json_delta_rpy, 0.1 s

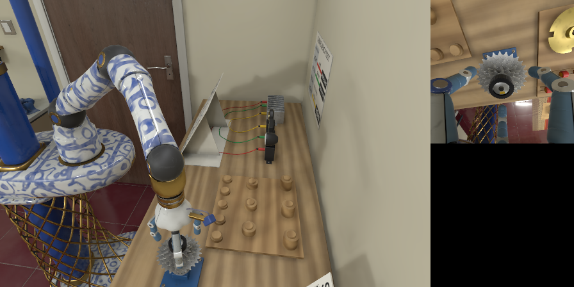R 457 -387 961, -1 0 -100, -77 -64 0, 100, tips 0 -58 147, 51 30 146, -50 29 147. Base. Camera 572 -838 1553, -2 84 -55, 100 0 -3

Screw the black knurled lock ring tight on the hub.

{"arm": {"position": {"x": 0.1, "y": 0.0, "z": 1.7}}}
